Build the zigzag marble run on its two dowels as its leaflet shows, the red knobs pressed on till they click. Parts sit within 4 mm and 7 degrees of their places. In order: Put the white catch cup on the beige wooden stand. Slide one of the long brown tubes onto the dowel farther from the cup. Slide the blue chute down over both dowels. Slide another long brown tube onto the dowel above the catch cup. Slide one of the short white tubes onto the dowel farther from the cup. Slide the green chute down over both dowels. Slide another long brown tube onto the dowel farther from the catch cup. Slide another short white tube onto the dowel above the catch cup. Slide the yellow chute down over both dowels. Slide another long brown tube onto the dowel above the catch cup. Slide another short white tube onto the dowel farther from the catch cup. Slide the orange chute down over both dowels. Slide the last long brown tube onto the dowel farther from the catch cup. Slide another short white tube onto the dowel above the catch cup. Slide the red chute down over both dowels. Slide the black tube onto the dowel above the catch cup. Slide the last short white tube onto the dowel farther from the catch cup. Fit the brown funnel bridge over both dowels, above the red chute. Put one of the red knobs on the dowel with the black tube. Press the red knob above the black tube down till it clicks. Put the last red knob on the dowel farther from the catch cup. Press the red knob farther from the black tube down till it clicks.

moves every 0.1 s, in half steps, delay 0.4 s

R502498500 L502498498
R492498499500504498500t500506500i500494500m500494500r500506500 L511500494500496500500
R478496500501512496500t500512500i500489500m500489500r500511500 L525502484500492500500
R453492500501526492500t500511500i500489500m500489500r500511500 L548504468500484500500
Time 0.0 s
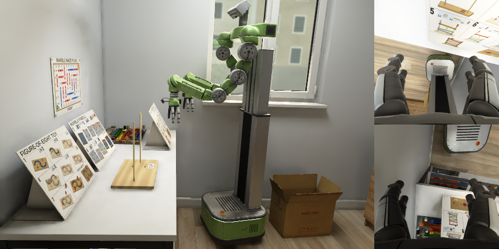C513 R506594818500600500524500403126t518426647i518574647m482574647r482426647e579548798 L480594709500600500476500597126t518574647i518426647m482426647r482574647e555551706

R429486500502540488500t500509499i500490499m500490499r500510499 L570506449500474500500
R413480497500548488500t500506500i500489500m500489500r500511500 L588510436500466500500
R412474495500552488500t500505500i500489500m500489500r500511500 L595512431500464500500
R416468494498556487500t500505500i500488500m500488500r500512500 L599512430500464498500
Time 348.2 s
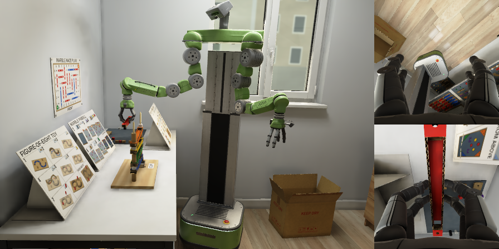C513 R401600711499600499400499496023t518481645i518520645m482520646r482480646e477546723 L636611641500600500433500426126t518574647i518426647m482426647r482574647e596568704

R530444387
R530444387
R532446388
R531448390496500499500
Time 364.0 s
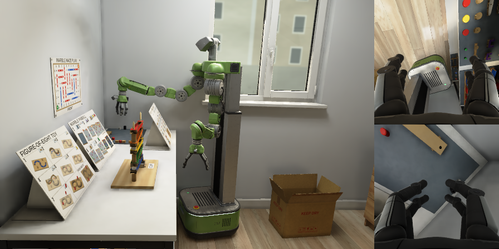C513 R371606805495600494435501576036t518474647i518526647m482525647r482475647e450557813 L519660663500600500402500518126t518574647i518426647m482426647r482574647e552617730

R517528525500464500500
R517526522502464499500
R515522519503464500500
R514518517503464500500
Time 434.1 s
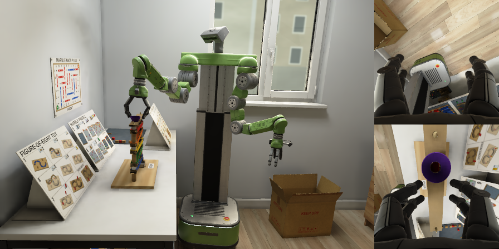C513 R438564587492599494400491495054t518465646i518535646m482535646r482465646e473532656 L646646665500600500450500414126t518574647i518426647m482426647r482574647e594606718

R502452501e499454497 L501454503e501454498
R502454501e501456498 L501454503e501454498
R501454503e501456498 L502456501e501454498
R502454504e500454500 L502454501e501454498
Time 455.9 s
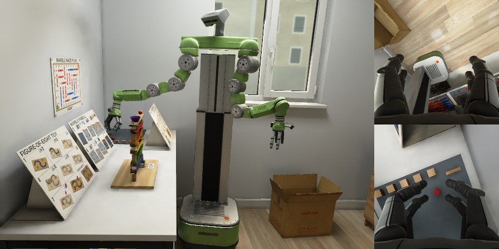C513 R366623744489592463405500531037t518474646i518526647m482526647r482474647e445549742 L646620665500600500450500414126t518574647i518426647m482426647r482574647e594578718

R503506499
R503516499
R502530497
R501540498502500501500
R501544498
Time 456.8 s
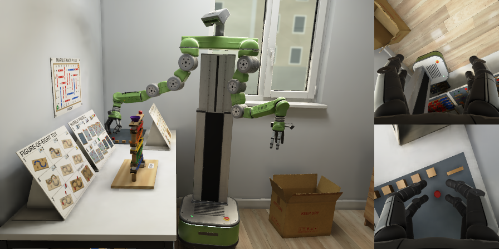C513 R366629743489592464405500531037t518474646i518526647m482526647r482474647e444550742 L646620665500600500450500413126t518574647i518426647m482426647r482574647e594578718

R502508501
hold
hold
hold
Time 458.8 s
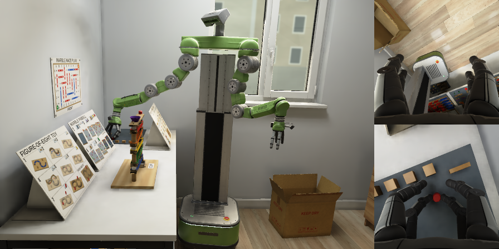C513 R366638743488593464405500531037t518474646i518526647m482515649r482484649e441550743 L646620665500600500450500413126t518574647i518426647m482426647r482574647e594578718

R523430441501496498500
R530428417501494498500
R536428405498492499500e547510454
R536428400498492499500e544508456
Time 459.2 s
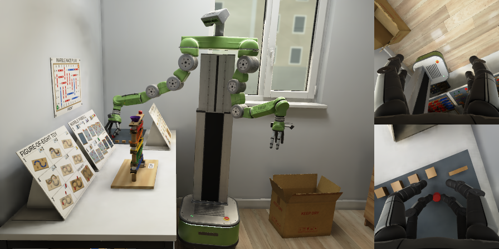C513 R367632741488593464405500531037t518474646i518526647m482516649r482485649e444551741 L646620665500600500450500413126t518574647i518426647m482426647r482574647e594578718

R537430398498492499500
R538432397497494498500
R538432397497494498500
R537430396498494499500
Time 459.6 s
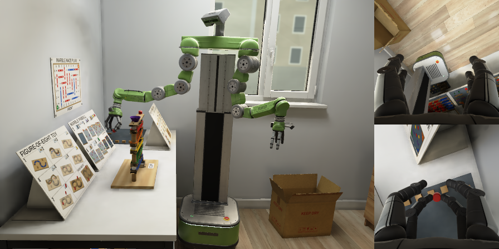C513 R373617724489593465404499527037t518474646i518526647m482516649r482485649e454553732 L646620665500600500450500413126t518574647i518426647m482426647r482574647e594578718

R537432396498494499500
R538434394499494497500
R538434394499494497500
R538436394
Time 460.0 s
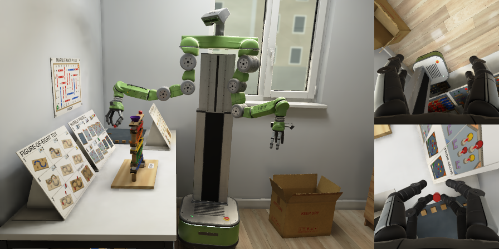C513 R381603703491593464403499523037t518474646i518526647m482516649r482485649e462553724 L646620665500600500450500414126t518574647i518426647m482426647r482574647e594577718

R539438392497496498500
R539438392
R539440392498498499500
R539442392e499478460
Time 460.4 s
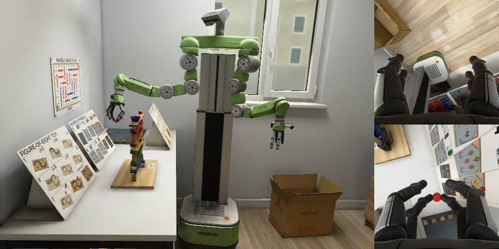C513 R388589680492593464402499520037t518474646i518526647m482516649r482485649e467548717 L646620665500600500450500413126t518574647i518426647m482426647r482574647e594577718

R539444392e497478456
R540444390e496474453
R540446390
R541450392
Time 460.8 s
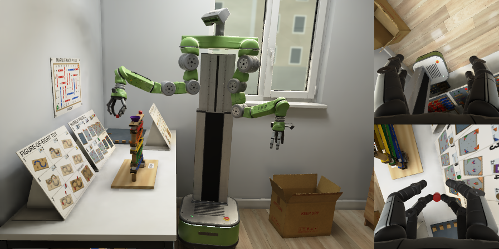C513 R396577657493593464402500518037t518474646i518526647m482516649r482485649e468542709 L646620665500600500450500413126t518574647i518426647m482426647r482574647e594577718

R541452392497502501500
R543454390497504501500
R544458388
R544460388499504502500
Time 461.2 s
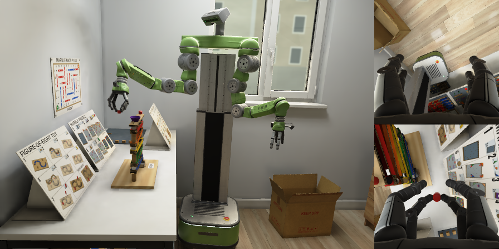C513 R404566634494593464402500518037t518474646i518526647m482516649r482485649e467536699 L646620664500600500450500413126t518574647i518426647m482426647r482574647e594577718

R544464388499506502500
R545466386497506501500e501466426
R546472388497506501500
R547478386497506501500
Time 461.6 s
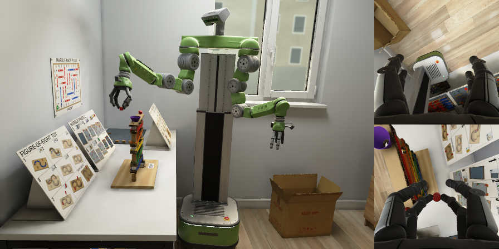C513 R413557610493593464402500520037t518474646i518526647m482516649r482485649e467529686 L646620664500600500450500413126t518574647i518426647m482426647r482574647e594577718

R551486388497506501500
R554498390
R556518403
R551534421
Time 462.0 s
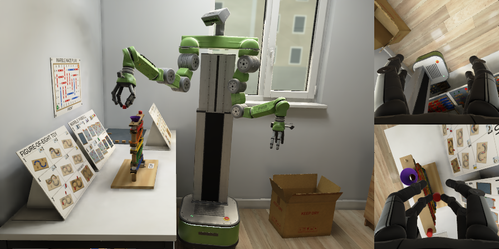C513 R422551585492593465403501525037t518474646i518526647m482516649r482485649e467520670 L646620664500600500450500414126t518574647i518426647m482426647r482574647e594578718

R538536450
R525528475496498502500
R511518493
R504510500
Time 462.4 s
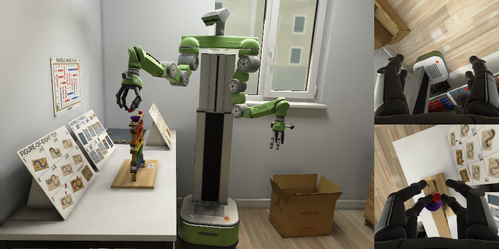C513 R434553563491593465404501526037t518474646i518526647m482516649r482485649e470510655 L646620664500600500450500413126t518574647i518426647m482426647r482574647e594577718

hold
hold
hold
hold
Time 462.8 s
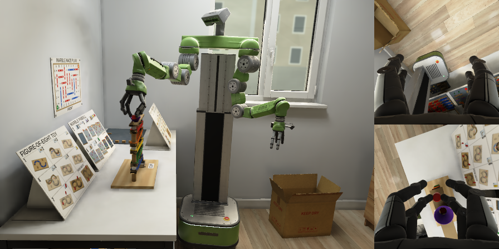C513 R438558557490593464403500526037t518474646i518526647m482516649r482485649e473511651 L646620664500600500450500413126t518574647i518426647m482426647r482574647e594577718

hold
R501498506
R500498507
hold
hold
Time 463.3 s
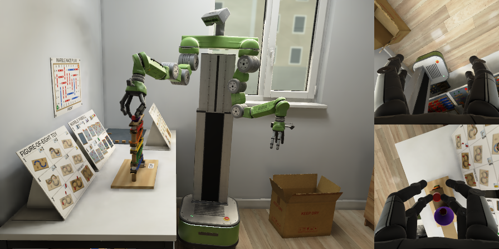C513 R438558557490593463403500526037t518474646i518526647m482516649r482485649e473512651 L646620664500600500450500413126t518574647i518426647m482426647r482574647e594577718

hold
R501500503
R501502503
R501504503500498500500
R499506502
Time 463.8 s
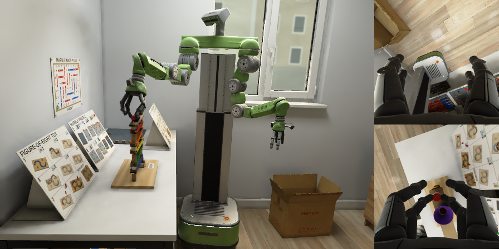C513 R438558558490593463403500526037t518474646i518526647m482516649r482485649e473512652 L646620665500600500450500413126t518574647i518426647m482426647r482574647e594577718

R499508502
R501510503
R502510504
R502508504
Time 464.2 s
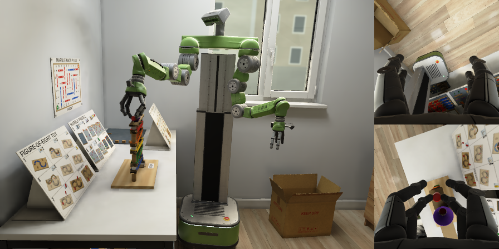C513 R438559558491593463403500525037t518474646i518526647m482516649r482485649e473512652 L646620664500600500450500413126t518574647i518426647m482426647r482574647e594577718

R501506503
R501506503
R501506503
hold
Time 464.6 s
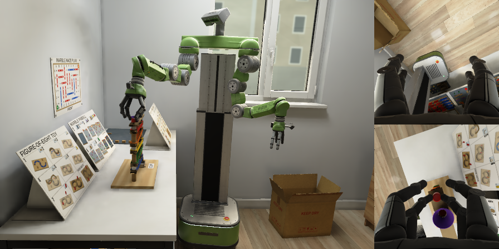C513 R438562558491593463403500525037t518474646i518526647m482516649r482485649e473514652 L646620664500600500450500413126t518574647i518426647m482426647r482574647e594577718

hold
hold
Rt500502500i500498500m500510500r500490500
hold
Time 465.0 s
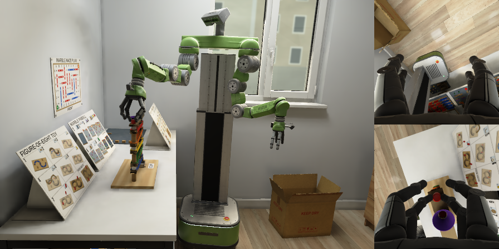C513 R438563558491593463403500525037t518474646i518526647m482516649r482485649e473514652 L646620664500600500450500413126t518574647i518426647m482426647r482574647e594577718

Rm500510499r500490499
Rm500506499r500494499
Rm500501499r500499499
Rm500499499r500501499
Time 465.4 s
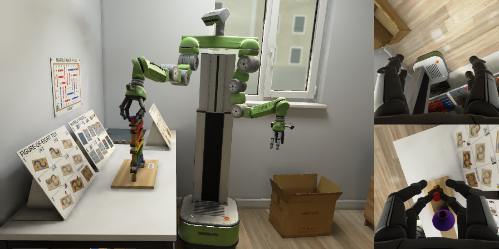C513 R438563558491593463403500525035t518475646i518525647m482518649r482482649e473515652 L646620664500600500450500413126t518574647i518426647m482426647r482574647e594577718

hold
Rm500499499r500501499
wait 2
R502488504502500501500t500505500i500495500m500494500r500506500
R502480504
R502480501t500505500i500495500m500494500r500506500
R502488501t500505500i500495500m500494500r500506500
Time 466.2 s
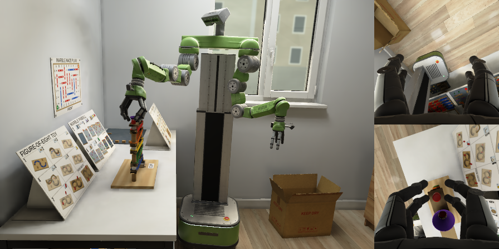C513 R438563558491593463403500525033t518476646i518524647m482524647r482476647e473515652 L646620664500600500450500413126t518574647i518426647m482426647r482574647e594577718

R502494504t500504500i500495500m500494500r500506500
Rt500505500i500495500m500494500r500506500
Rt500505500i500495500m500494499r500506499
Rt500504500i500495500m500494499r500506499
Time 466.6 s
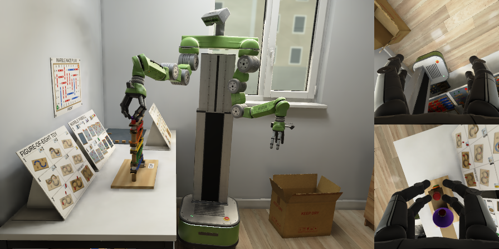C513 R438560558490593464403500525022t518481646i518519647m482518647r482482647e473513651 L646620664500600500450500413126t518574647i518426647m482426647r482574647e594577718

Rt500505500i500495500m500494500r500506500
Rt500505500i500495500m500495500
Rt500505500i500495500m500495500r500505500
Rt500505500i500495500
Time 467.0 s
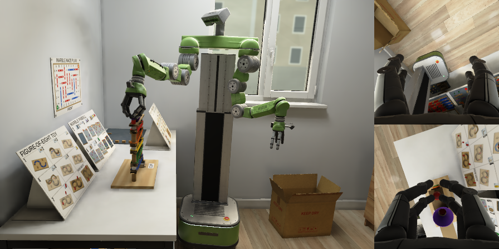C513 R438560558490593464403500525010t518487646i518514647m482511647r482489647e473512651 L646620664500600500450500413126t518574647i518426647m482426647r482574647e594577718

Rt500503498i500494497m500494497r500507497
Rt500513493i500480489m500478488r500522488
R501500503t500515492i500477487m500475486r500525486
R501504503t500508497i500488495m500486494r500514494
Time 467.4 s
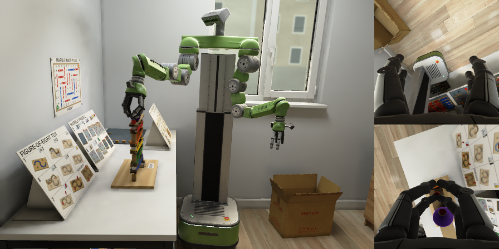C513 R438560558490593464403500525000t518493647i518508647m482507647r482493647e473512651 L646620664500600500450500413126t518574647i518426647m482426647r482574647e594577718

R501506503t500502500i500496499m500494498r500506498
R501508503t500501499i500497499m500495498r500505498
R501514503
R502518501
R500522500m500495498r500505498
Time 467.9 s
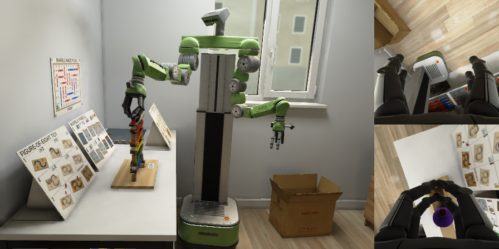C513 R438561558490593464403500525000t518495646i518506646m482505647r482495647e473513651 L646620664500600500450500413126t518574647i518426647m482426647r482574647e594577718

R500528500r500504498
R499532502501500498500m500496498
R499534502
R499538502r500504499
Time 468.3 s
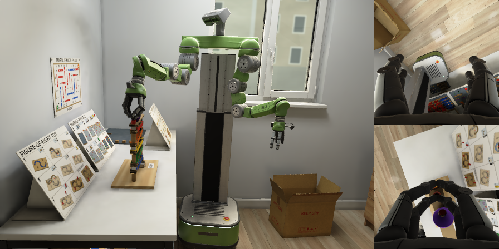C513 R438561558490593464403499525000t518493646i518506646m482506646r482494646e473513651 L646620665500600500450500413126t518574647i518426647m482426647r482574647e594577718

R499502502500500500500m500496499
Rr500503499
R498502499
hold
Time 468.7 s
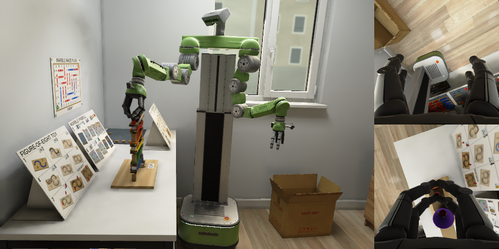C513 R438561558490592463403500525000t518493646i518506646m482506645r482494645e473513651 L646620665500600500450500413126t518574647i518426647m482426647r482574647e594577718

Rm500497499
R501502503500500500500
R502500504t500500499i500499499m500499500r500501500
R502492504t500490501i500510501m500511502r500489502
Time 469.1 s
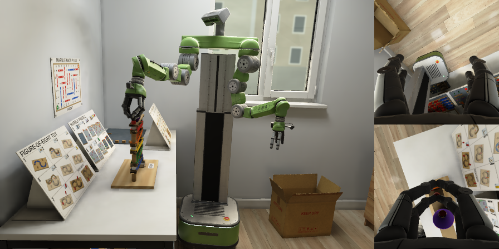C513 R438561557490593464403500525000t518493646i518506646m482506645r482494645e473513651 L646620664500600500450500414126t518574647i518426647m482426647r482574647e594578718

R504480505500502500500t500478501i500523501m500525502r500475502e501500498
R510462504500504500500t500475501i500526501m500528501r500472501e503496495
R521450504500510500500i500519500e513486494
R538438503500518500500m500509499r500491499e524476496
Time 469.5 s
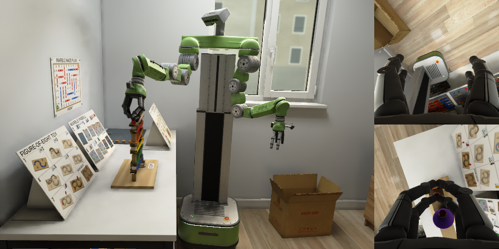C513 R438561557490593464403500525000t518492646i518507646m482507646r482493646e473513651 L646620664500600500450500413126t518574647i518426647m482426647r482574647e594577718

R552436504500524500500e532474494
R559436504500526500500e536472494
R552444504500524500500m500499500r500501500e531478491
R536460503500518500500t500501500e521486489
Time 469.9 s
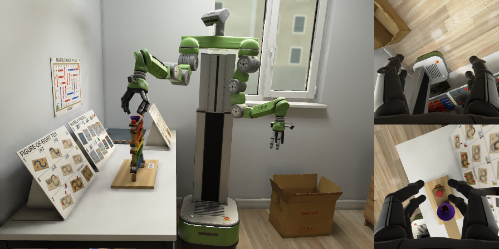C513 R440553558489593464405500530049t518467647i518532647m482534647r482466647e474512651 L646620664500600500450500413126t518574647i518426647m482426647r482574647e594578718

R520476503501512498500e512490491
Ri500499500
Rm500499500r500501500
hold
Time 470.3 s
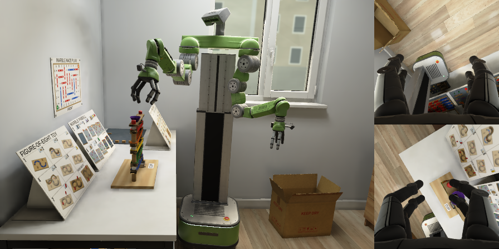C513 R451541558482592466411500546052t518466647i518534647m482534647r482465647e481507650 L646620664500600500450500413126t518574647i518426647m482426647r482574647e594577718

hold
R502498504
hold
hold
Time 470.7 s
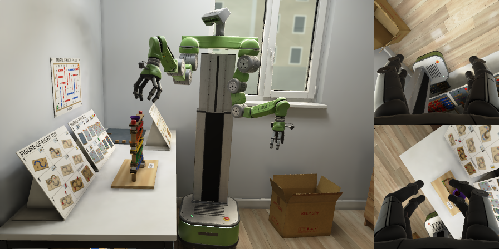C513 R453539558482593467413501550051t518467647i518533647m482534647r482466647e483506649 L646620664500600500450500414126t518574647i518426647m482426647r482574647e594577718

hold
hold
hold
hold
hold
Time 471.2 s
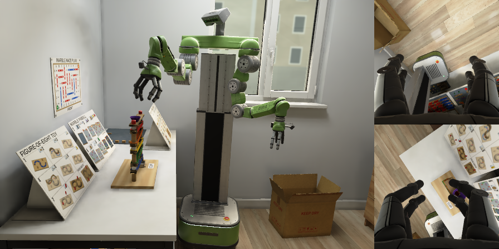C513 R453539558482593467413501550050t518467647i518533647m482533647r482467647e483506649 L646620664500600500450500413126t518574647i518426647m482426647r482574647e594577718

hold
R501498503
hold
hold
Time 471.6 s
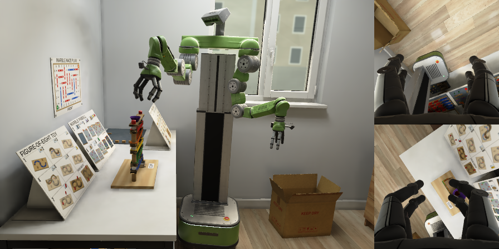C513 R453539558482593467413501550050t518467647i518533647m482533647r482467647e483506649 L646620664500600500450500413126t518574647i518426647m482426647r482574647e594577718

hold
hold
hold
hold
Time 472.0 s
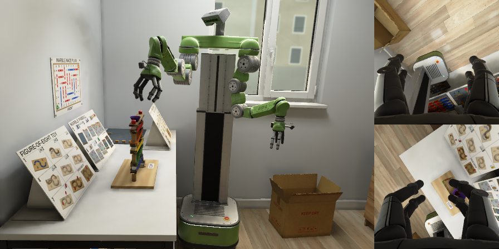C513 R453539558482593467413501550050t518467647i518533647m482533647r482467647e483506649 L646620664500600500450500413126t518574647i518426647m482426647r482574647e594577718

done
